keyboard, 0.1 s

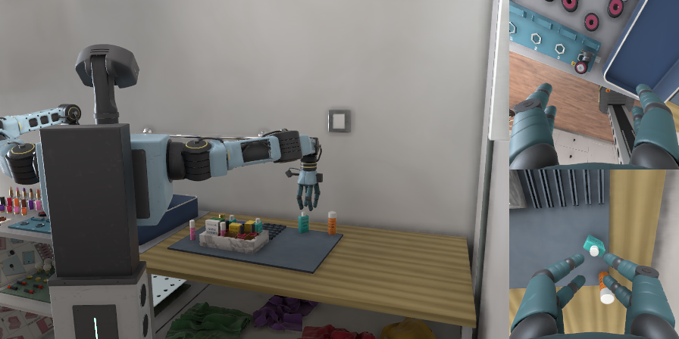R 189 481 1648, -1 100 -1, 47 1 88, 26, tips 19 -21 131, 19 21 131, -19 21 131, -19 -21 131. L -683 345 1690, 0 100 0, 100 0 0, 112, tips 19 66 131, 19 -66 131, -19 -66 131, -19 66 131. Base. Camera 599, 0 20 98, 100 2 0

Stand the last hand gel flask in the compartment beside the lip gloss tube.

R> f1
